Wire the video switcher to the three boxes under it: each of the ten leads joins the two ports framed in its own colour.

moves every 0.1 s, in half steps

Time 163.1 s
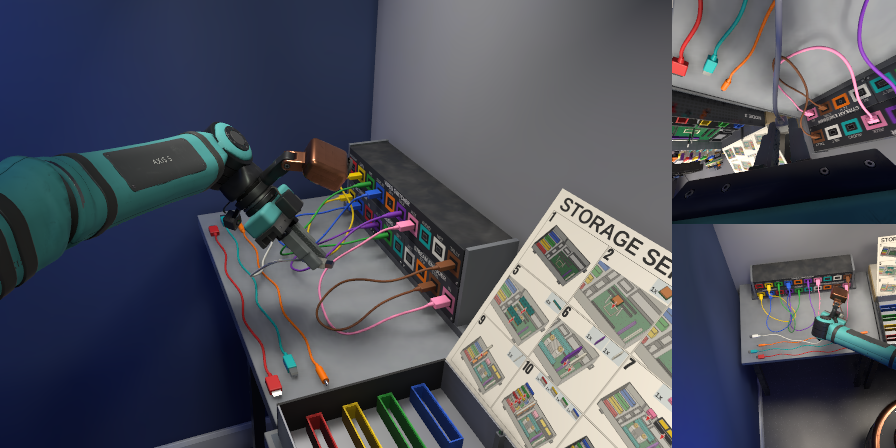C529 R496624448569571485521501598014

R560470561502454499500
R571474560502454499500
R577478560502452499500
R583482559502452499500
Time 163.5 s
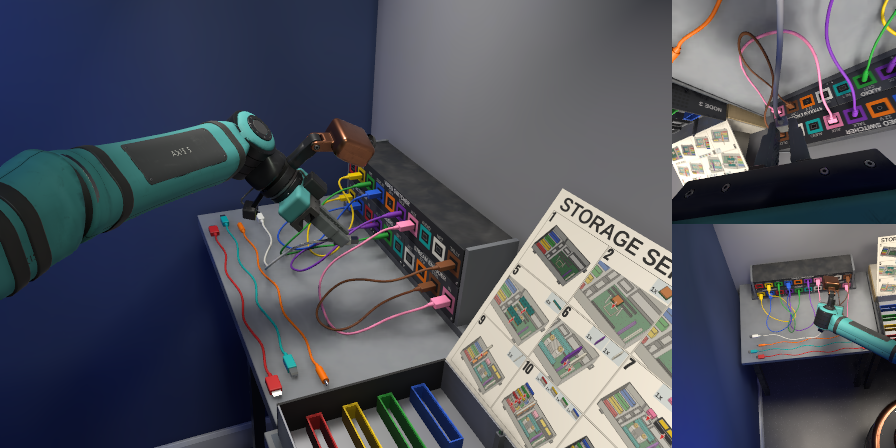C529 R507619459570571504494501600014

R582490556502456499500
R574500548502462499500
R561520539502470499500
R548544529502476499500
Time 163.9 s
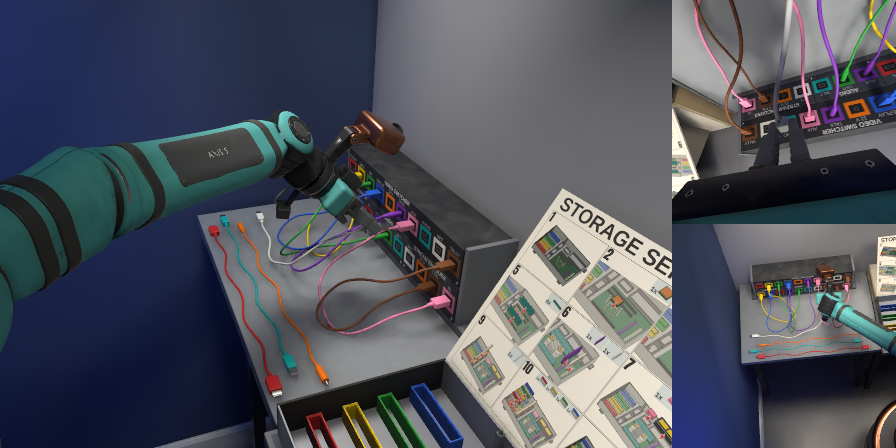C529 R519619467568571519472501596014

R534572522
R522592514502492499500
R511598519
R508588532
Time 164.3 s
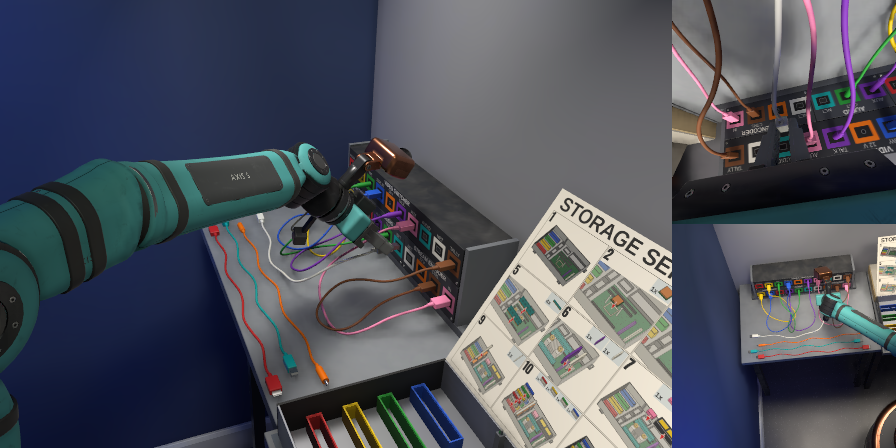C529 R525634472566570526464500593014

R508570542
R510550546
R513532538
R519516529
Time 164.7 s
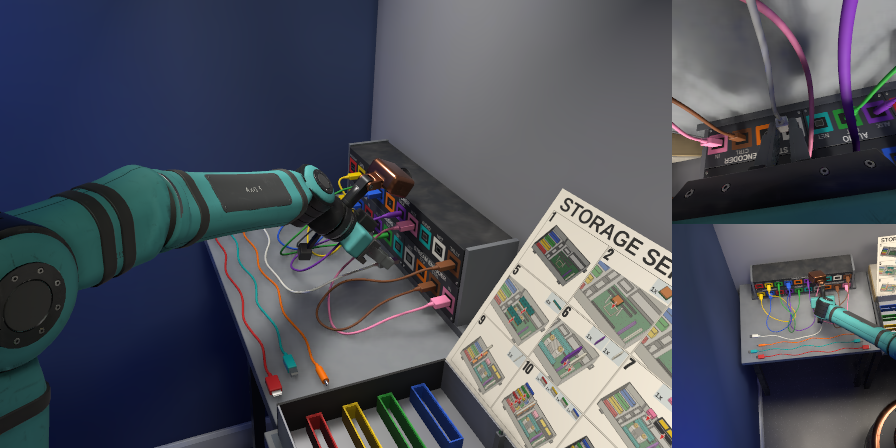C529 R527644479566570526464500593014

R522506519
hold
hold
R500498500
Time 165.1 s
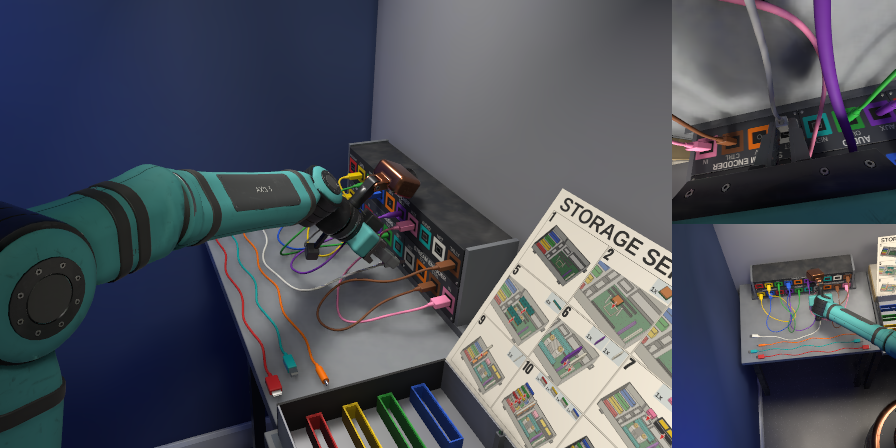C529 R530645482566570526464500593014

hold
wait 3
R502496499
R507496501499500503500
R510496502
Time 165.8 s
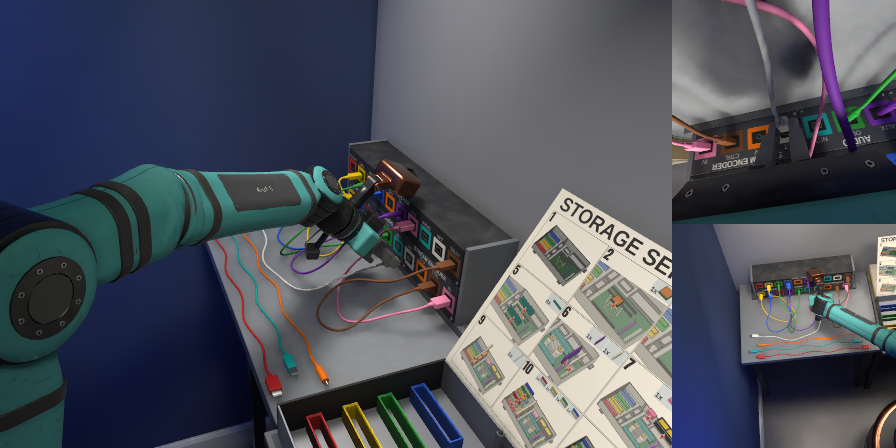C529 R530645482566571526464500593014

R511498504
R511498504
R510496502
R510496502
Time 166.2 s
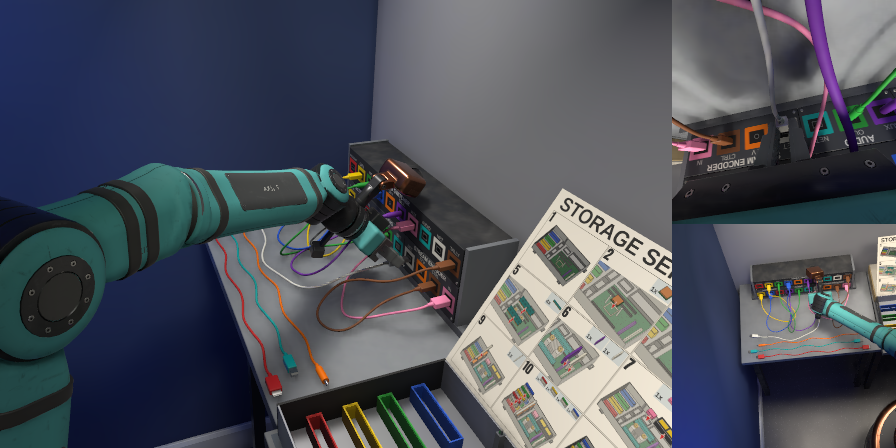C529 R532646483565571526464500593014

R510496502
R511498504
R512498503
R513498505
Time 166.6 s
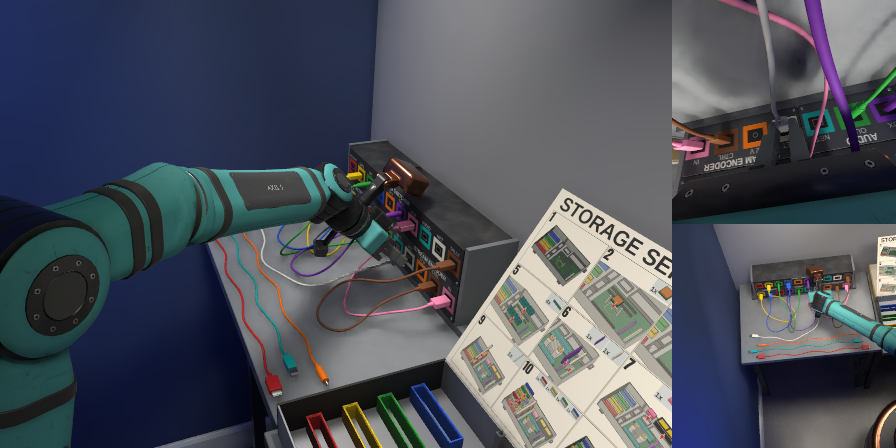C529 R534645483565572525464500593014

R515498504
R515498504
R518500505501500497500
R518500507
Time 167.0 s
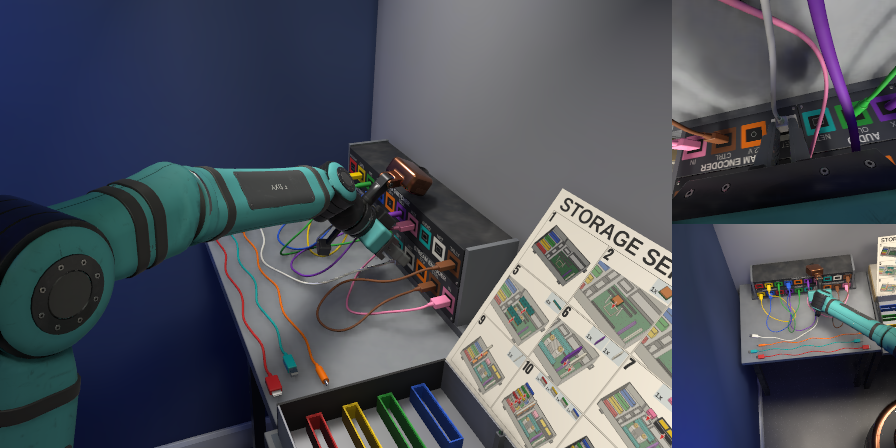C529 R535645484565572525464500593014

R518500507
hold
hold
R502498499
hold
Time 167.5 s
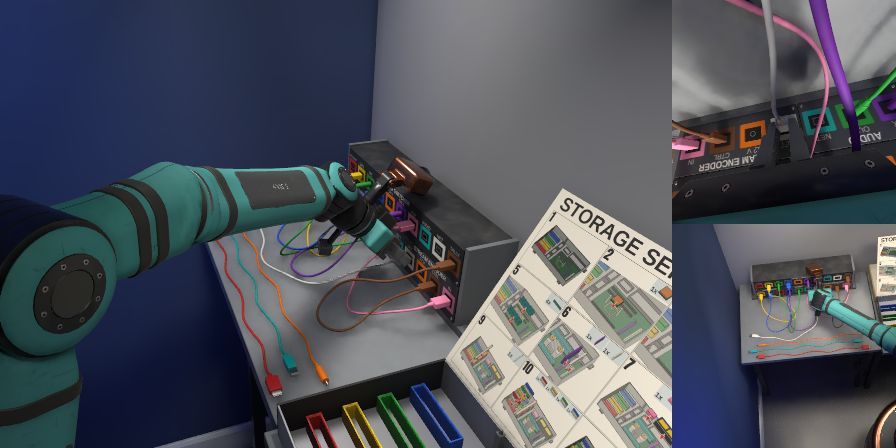C529 R536645484565572525464500593014

hold
hold
R504498498
hold
R504498498499500498510
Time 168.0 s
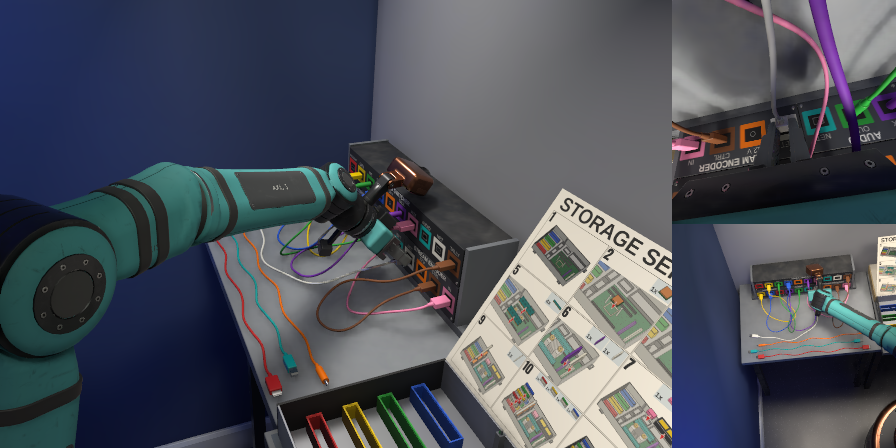C529 R536645484565571526464500593014

R502498499
R497500499
R492498497
R487496495
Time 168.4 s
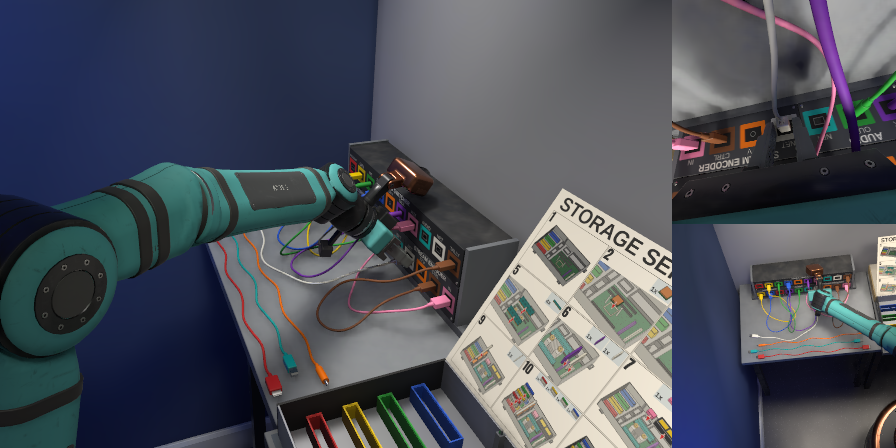C529 R536645484565571526463500593024

R478488490
R469478483
R458460475
R453440464
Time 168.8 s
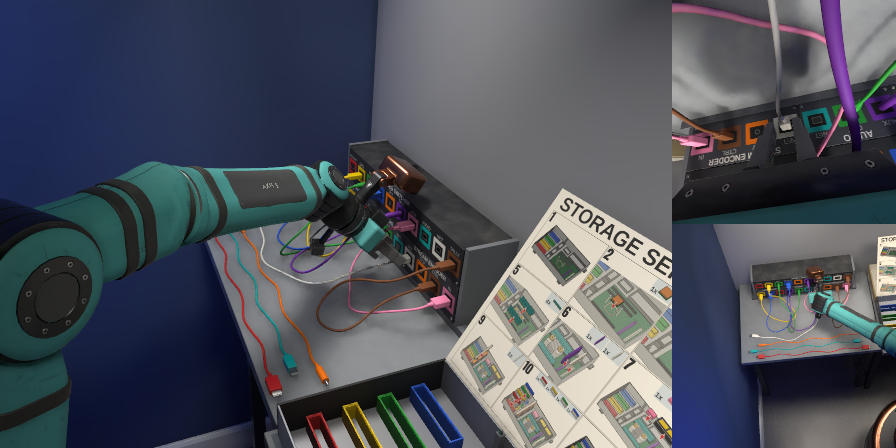C529 R531643482566571525463500593024

R456416456
R463402457
R470396472
R471404489500498500500
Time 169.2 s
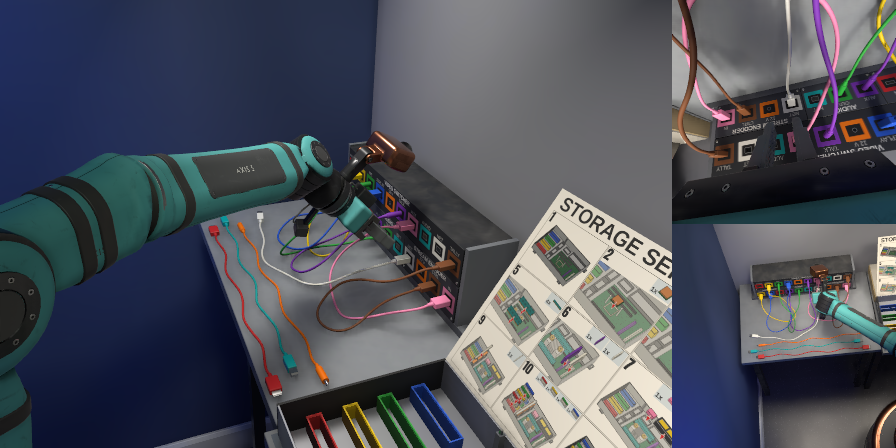C529 R525628475566571525464500593024

R470424507502494499500
R463448521502486499500
R454470538500478500500
R442490557500470500500
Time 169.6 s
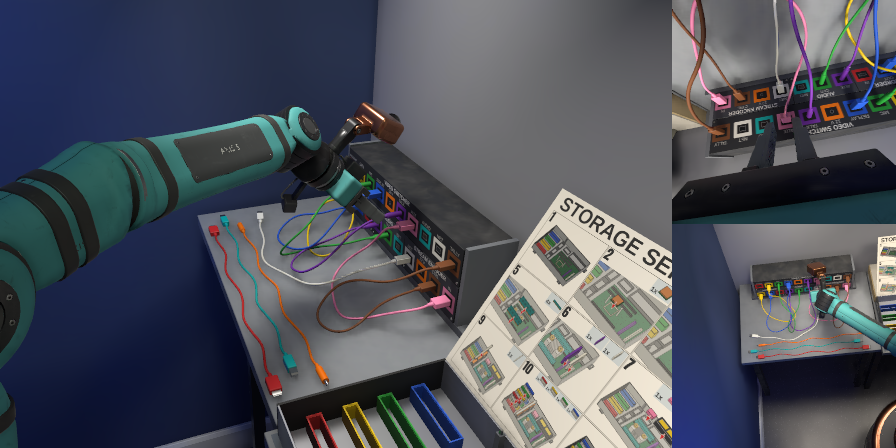C529 R519618478564571530457500590024

R430504573500464500500
R422514581500458500500
R417516585501456502500
R416518588501454502500
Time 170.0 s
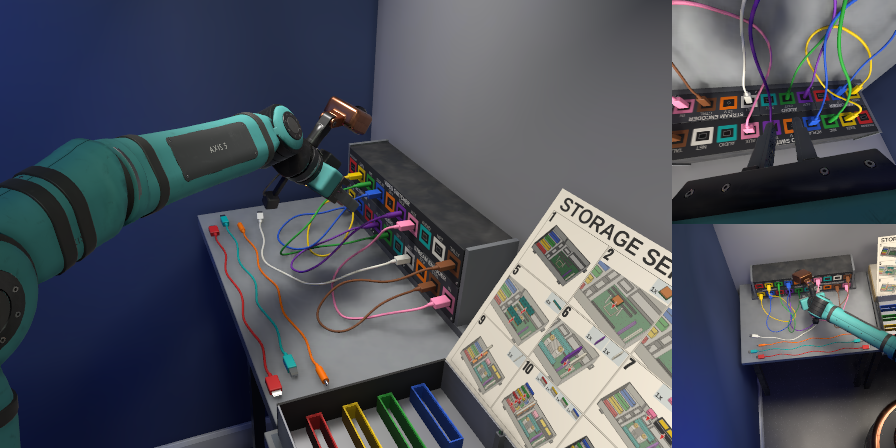C529 R506620491555571543438501578024

R415516588503454501500
R415518588503454501500
R415518588503454501500
R415518588501452502500
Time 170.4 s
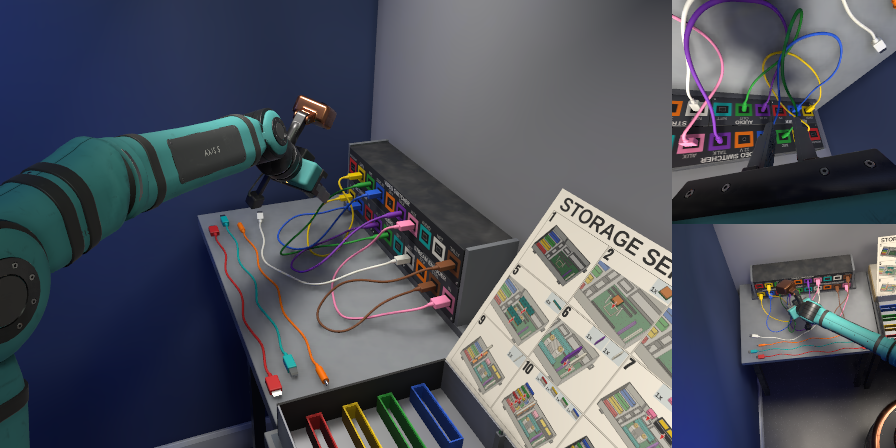C529 R492623507542571557419500559024

R415518588500452500500
R415518588500454500500
R413518589503454501500
R415520588503454501500
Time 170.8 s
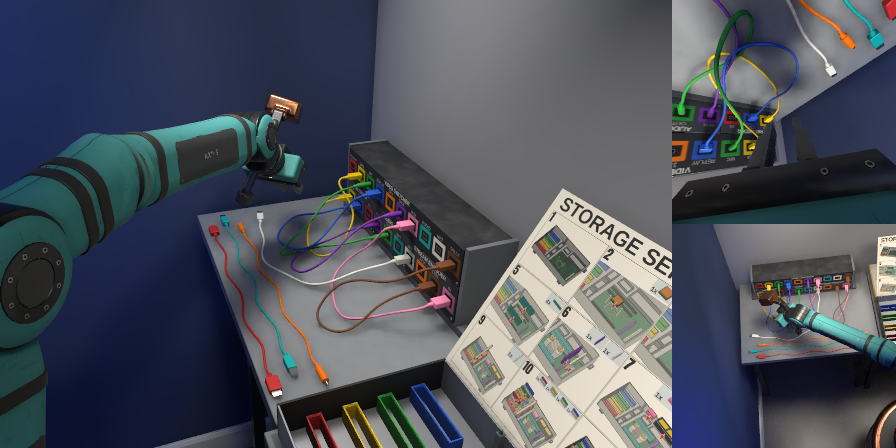C529 R477627522525571565406501535024

R417524585501452502500
R423532583501454502500
R431548577501456502500
R447562563503460501500
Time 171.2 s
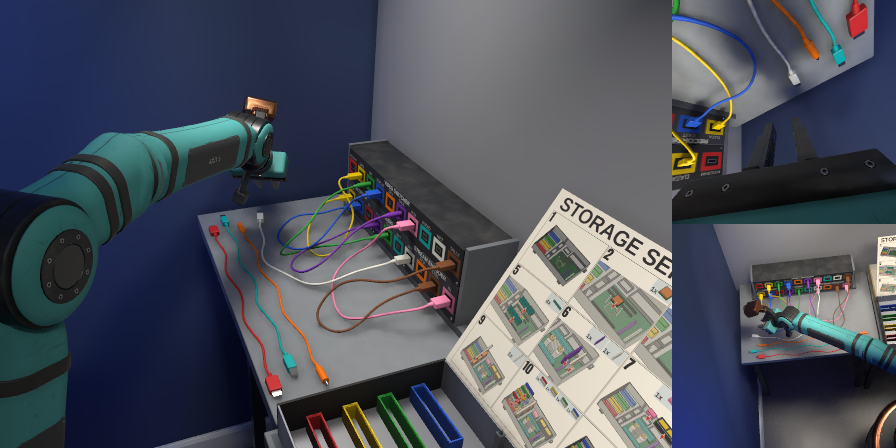C529 R464632537506572570400500509024

R466574546503466501500
R482576528501474502500
R492568517501482502500
R496550511500488500500
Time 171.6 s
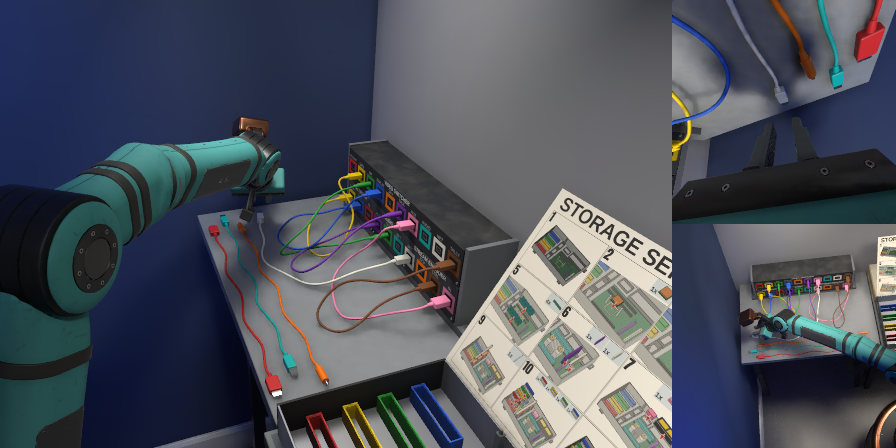C529 R459645543494571570400500492024

hold
R500510500500496500500
hold
hold
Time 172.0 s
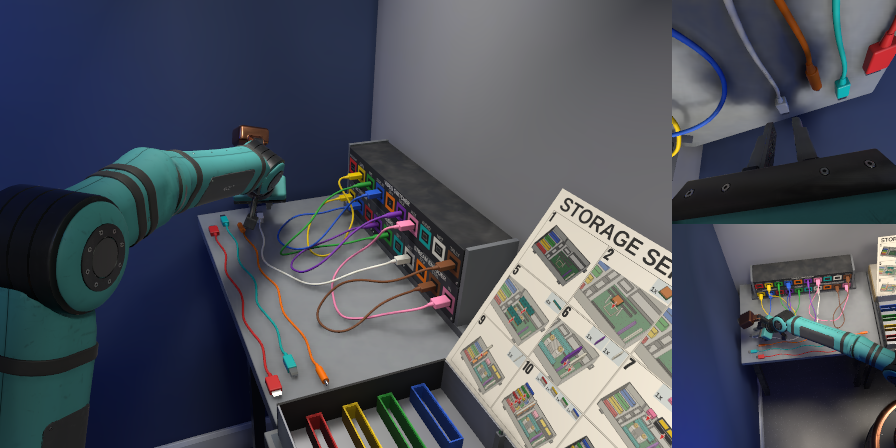C529 R459649544492571570401500488024

hold
R497508499
R497518497
R497528497
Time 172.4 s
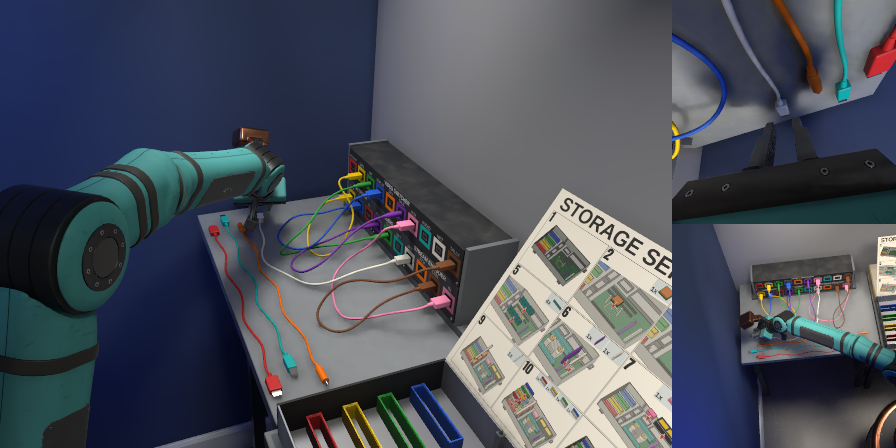C529 R459650544492571570401500488024

R497530497
R497528497
R499522498
R499512498
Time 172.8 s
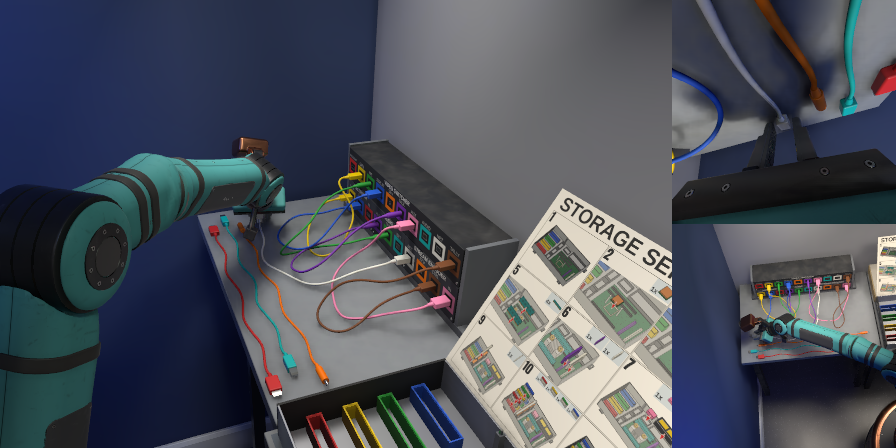C529 R459656544492571570401500488024

hold
hold
R499500498501502502476
hold
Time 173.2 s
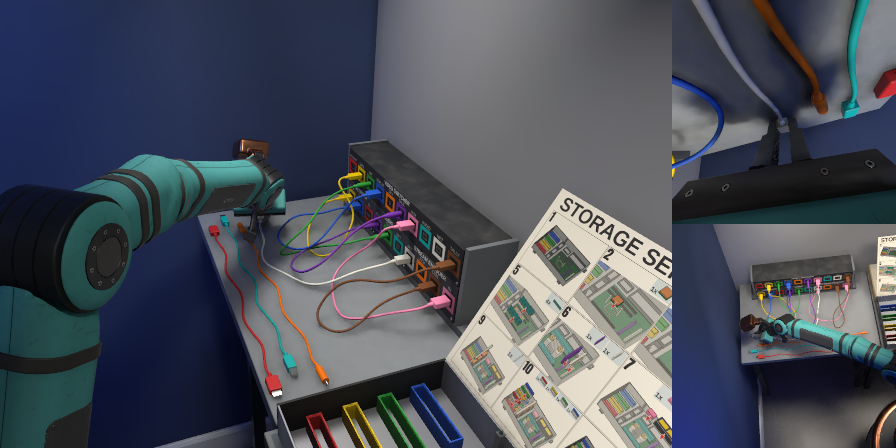C529 R459656544492571570401500489014

R499500498500500500500
hold
R499496498500500500500
R498480496500506500500
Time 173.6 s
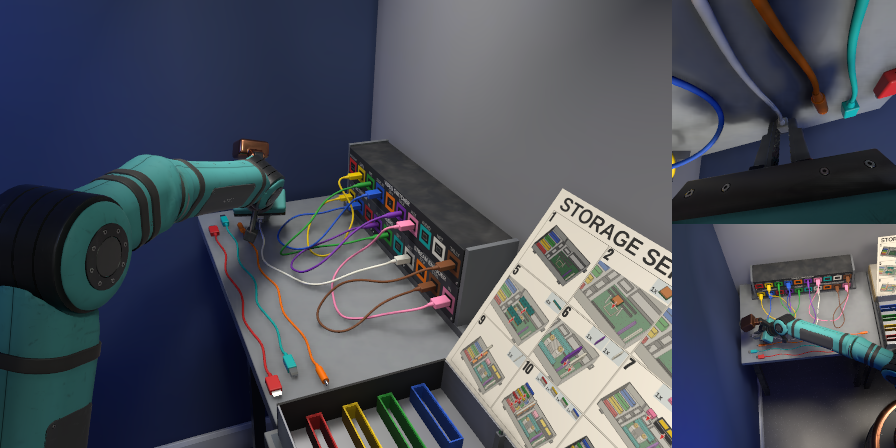C529 R459656544492571570401500489014

R497456493500514500500
R498426486502524499500
R501406473502532499500
R510404449500538500500
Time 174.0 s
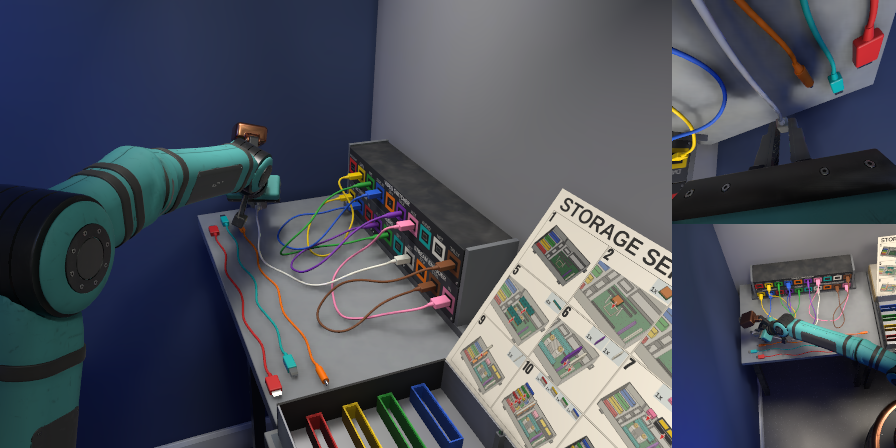C529 R459645541502571571400500503014

R522410422500544500500
R534424399500546500500
R543436385499546498500
R553448378499544498500
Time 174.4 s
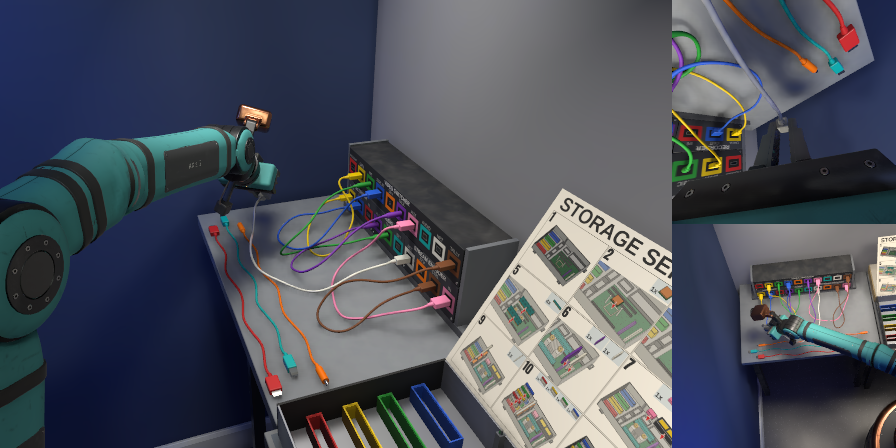C529 R464632525520571568404499529014

R564456377499544498500
R576464381500544500500
R585468386500544500500
R591474389498544501500
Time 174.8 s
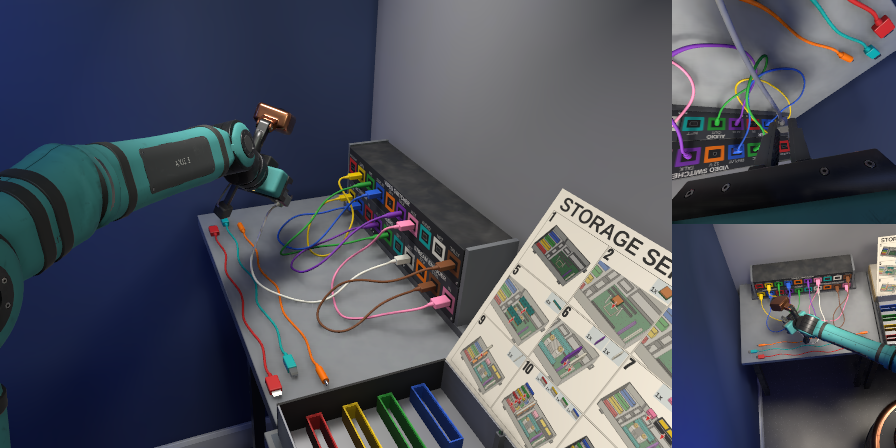C529 R477626505537570561415499552014

R597476393497542499500
R600480394497542499500
R602478395499542498500
R600478396499542498500
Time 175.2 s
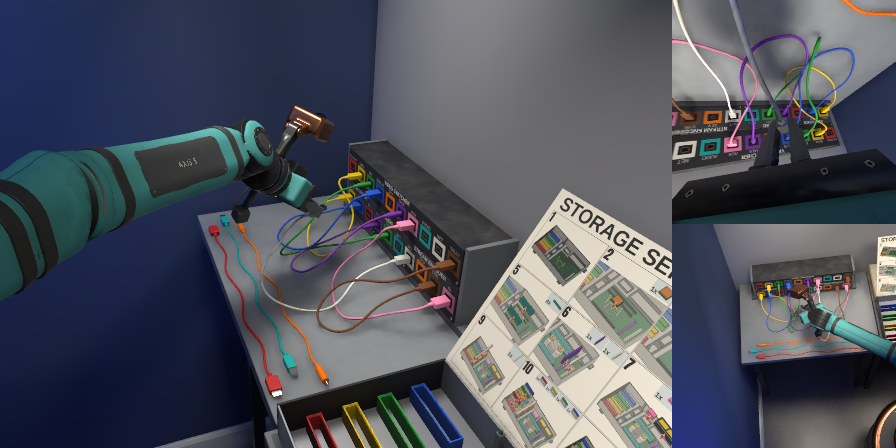C529 R494622487550570550430499572014

R602478395499542498500
R602480395497542499500
R600480396498540501500
R602484400498540501500
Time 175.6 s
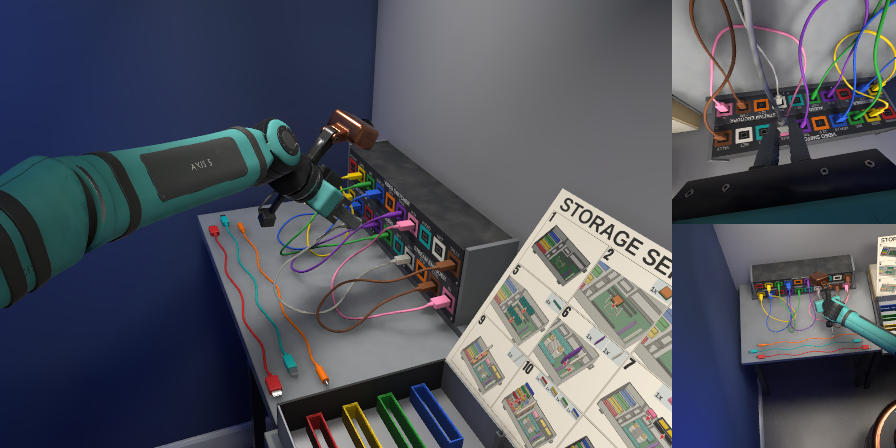C529 R509619472560571538447499585014

R603492406500536500500
R599516427499528498500
R591536453497518499500
R580546478497510499500
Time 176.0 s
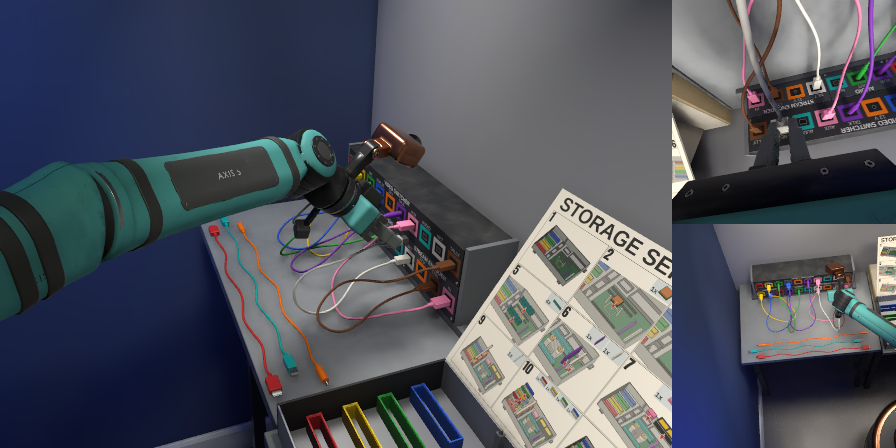C529 R528622458566571527463500593014

R570542495
R556526503
R543512507
R525502506
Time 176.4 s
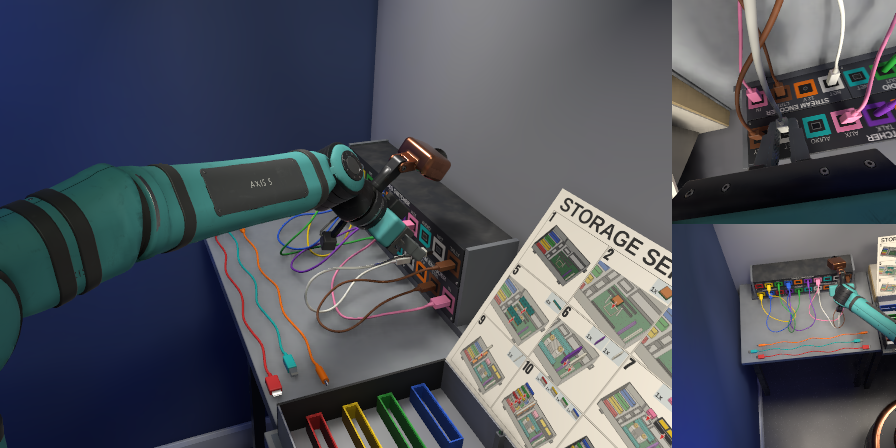C529 R538626459566571525464500593014

hold
hold
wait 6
R500496500
R503496501
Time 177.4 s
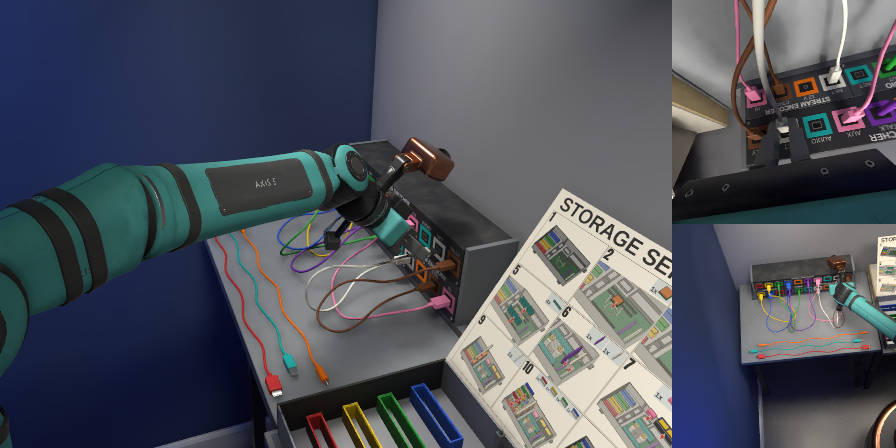C529 R539627460566571525464500593014

R506498504
R508498503
R510496502
R510496502
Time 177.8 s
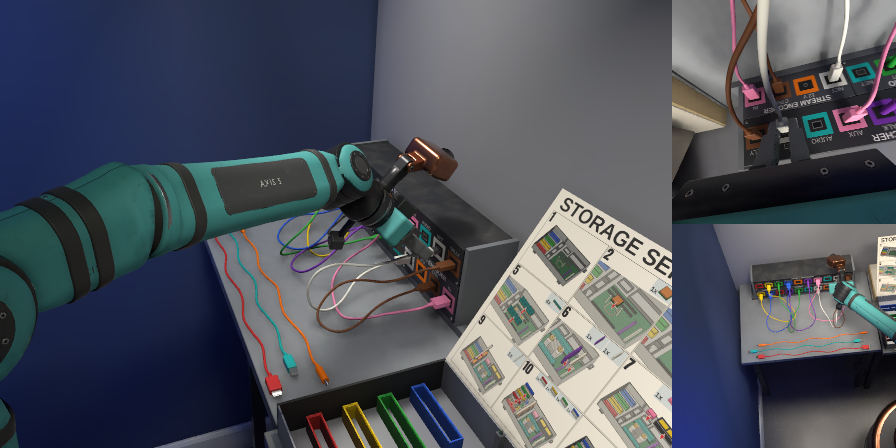C529 R540627460566571525464500593014

R510496502
R510498502
R511498504
R513498505
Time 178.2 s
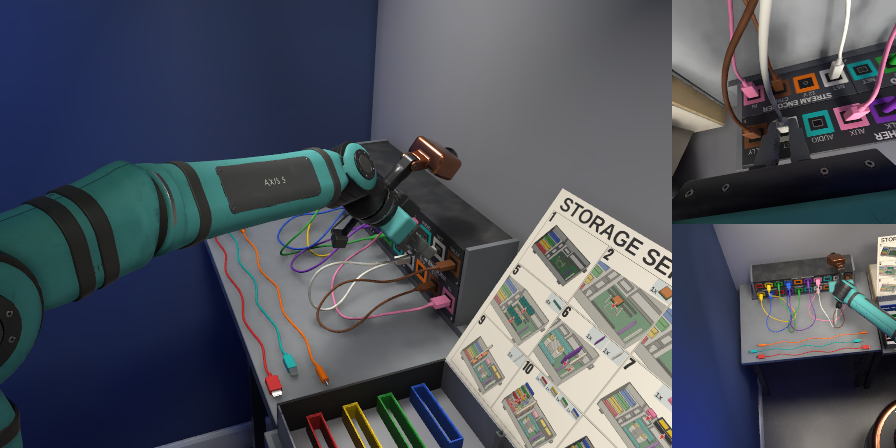C529 R542627461566571525464500593014

R513498505
R516498506
R518500507
R521500508
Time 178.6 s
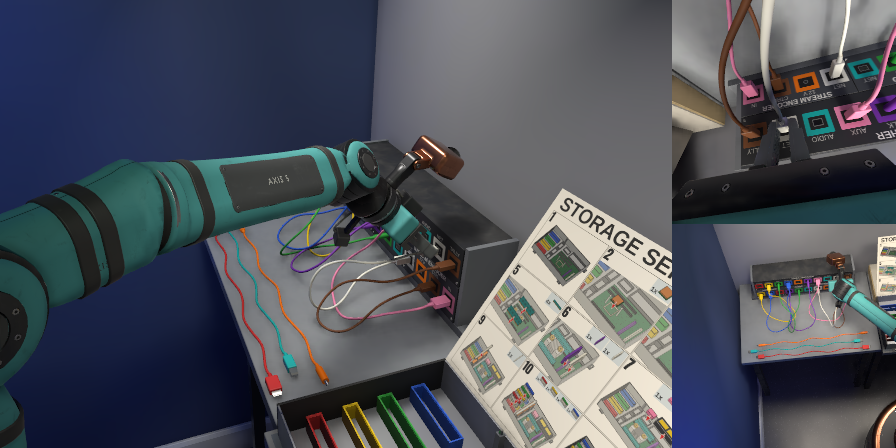C529 R543627461565572524464500593014

R524500509
R521500508
R499498498502500499500
R500498500
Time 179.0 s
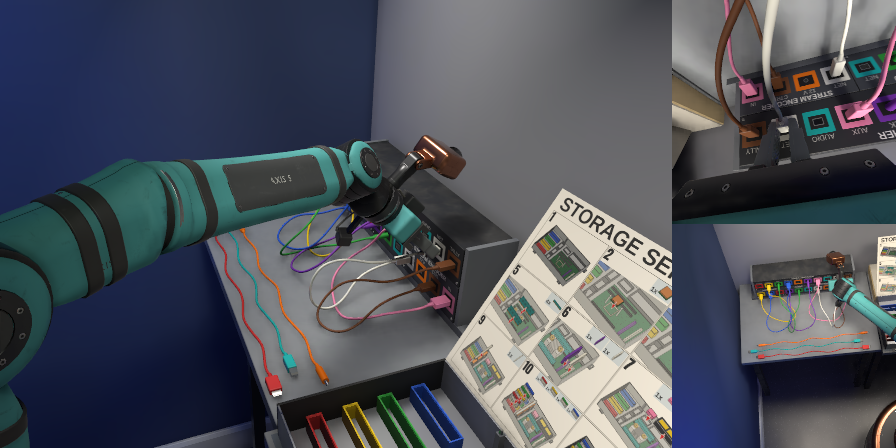C529 R543627461565572525464500593014

hold
hold
hold
hold
R500500500501498497510
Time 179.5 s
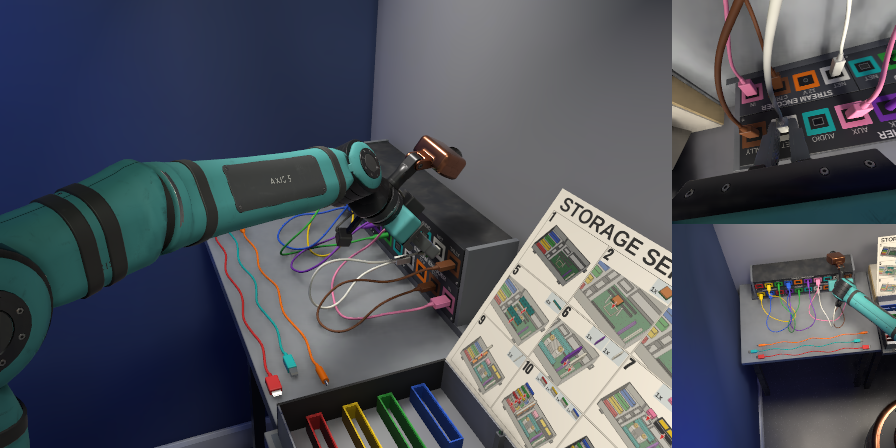C529 R543627461565571525464500593014

R499500498501498497508
R497498497
R491494495
R484484494
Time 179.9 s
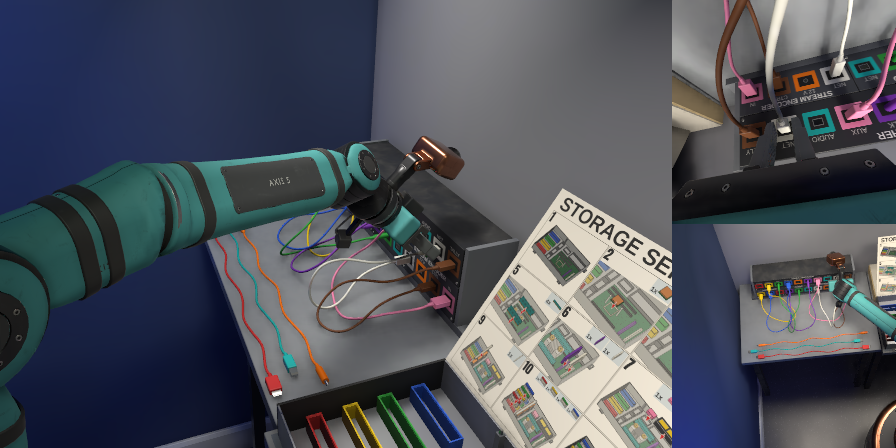C529 R543627461566571526464500593022

R476474491
R464458483500504500500
R454448475500510500500
R446454467500522500500
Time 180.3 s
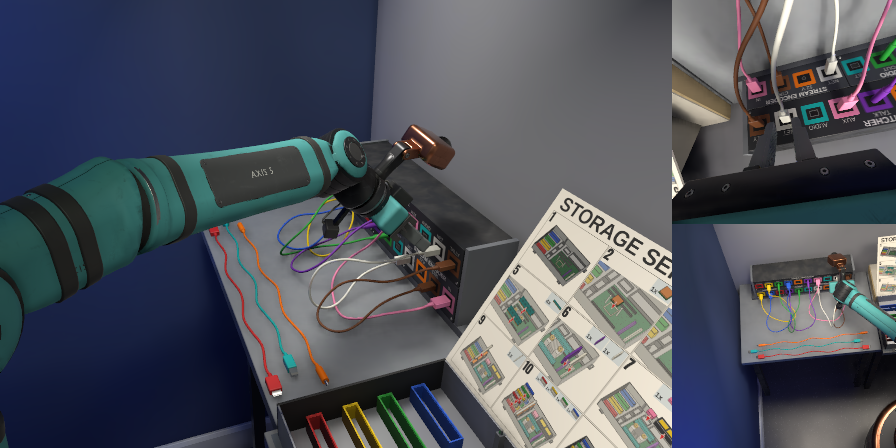C529 R538621459566571524466500594022

R445470459500532500500
R447488456500542500500
R448498453500546500500
R450504452500548500500
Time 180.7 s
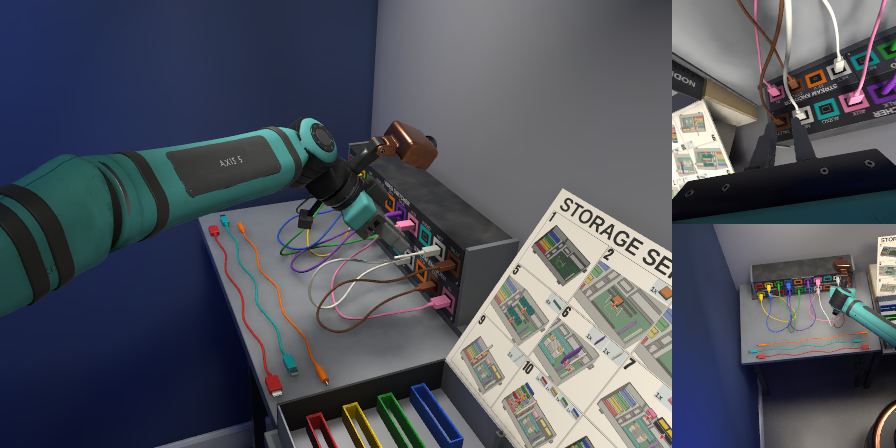C529 R528618451570571507490500600022

R452508451500548500500
R452508451500550500500
R453508453500550500500
R453508453498550501500
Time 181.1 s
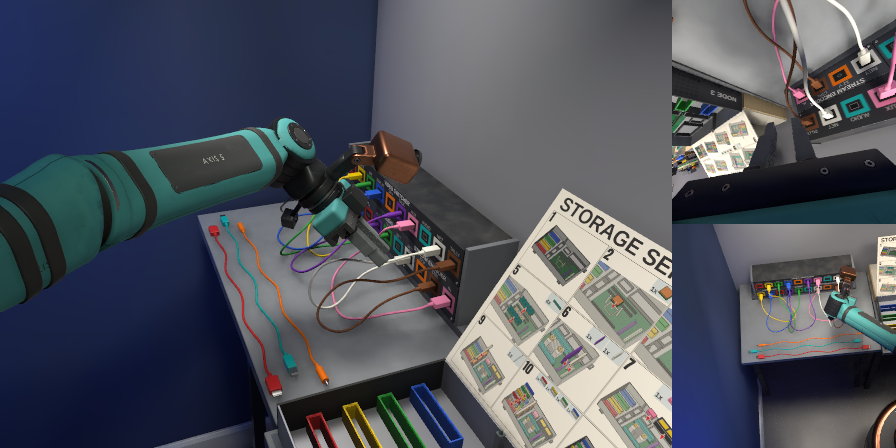C529 R520620443570571487519499598022

R453508453498548501500
R452508451498548501500
R450510452498548501500
R450510452498548501500
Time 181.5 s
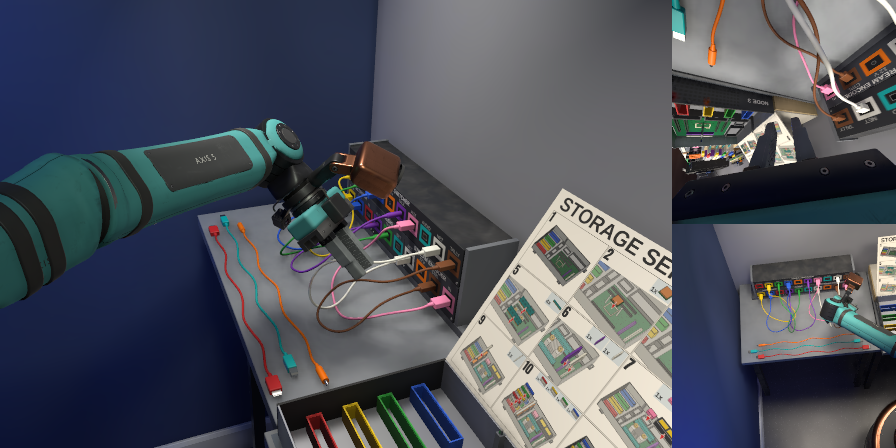C529 R512622435563571468545499589022

R451512454498550501500
R453514453498550501500
R453516453498550501500
R453522453498548501500
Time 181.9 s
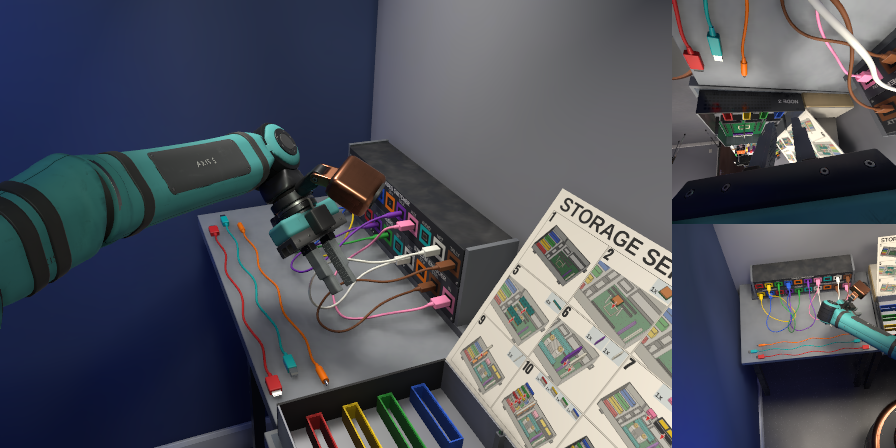C529 R504624427552571451569499572022

R455530452501548502500
R460550454501548502500
R467568456499548503500
R479586463498540501500
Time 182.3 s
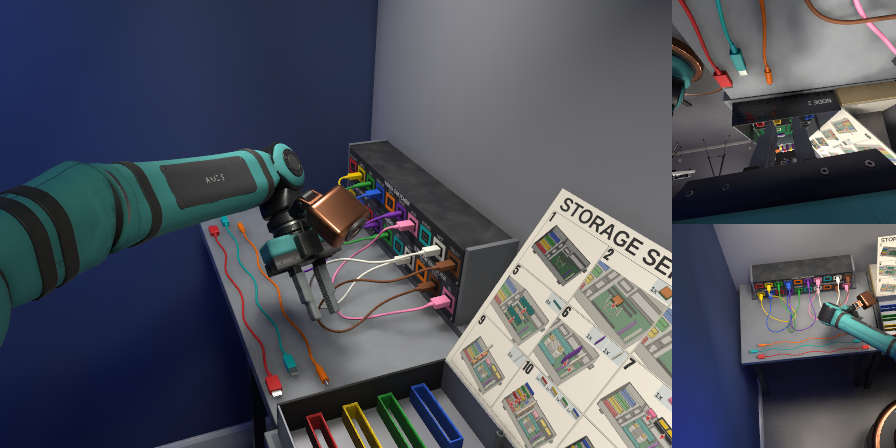C529 R498633420536571439586499550022

R490596472498530501500
R498586481500520500500
R501568487501514502500
R500540491
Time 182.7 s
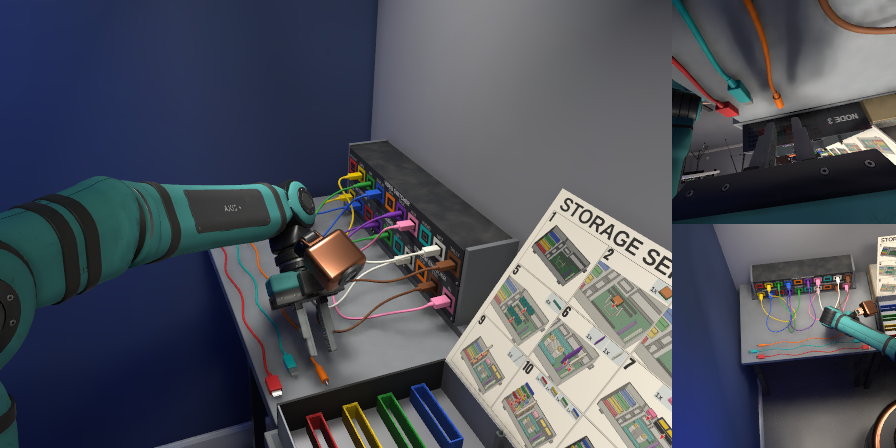C529 R497648417528571435592500539022

hold
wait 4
R500498500
hold
hold
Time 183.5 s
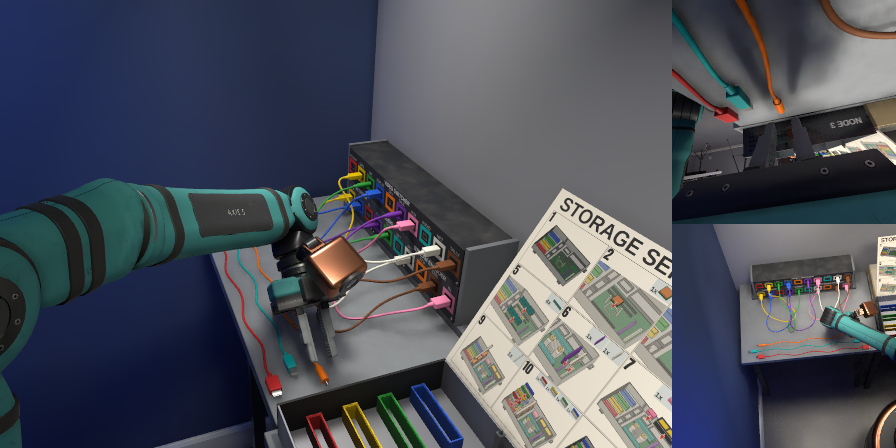C529 R497649416527571435592500539022

R499498498
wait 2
R497508497
R497520497
R497530497499502498500
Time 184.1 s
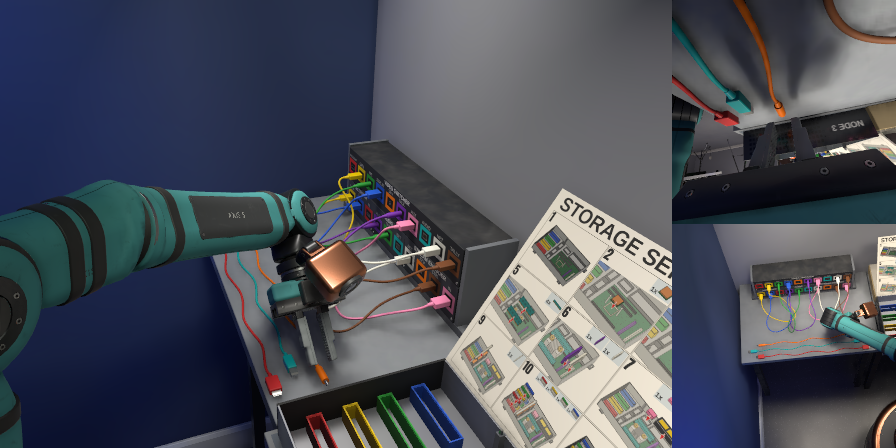C529 R497650416527571435592500539022

R497532497
R497528497
R497520497500500500500
R499512498
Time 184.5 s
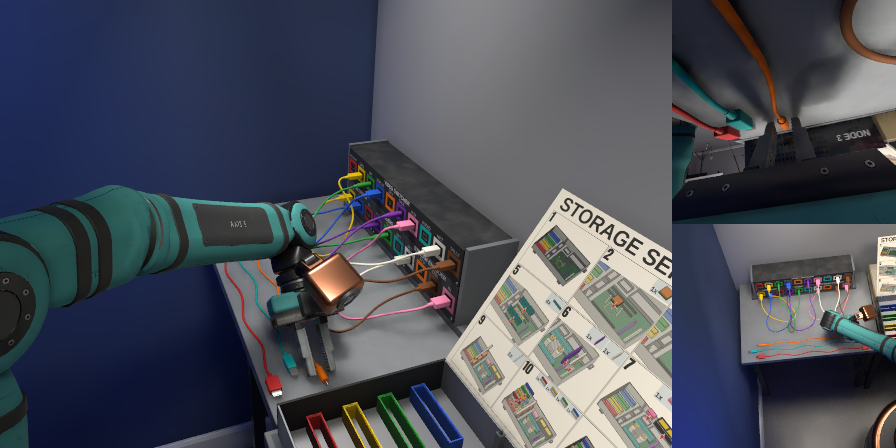C529 R497656416527570435592499538022

hold
hold
R499500498500500500478
hold
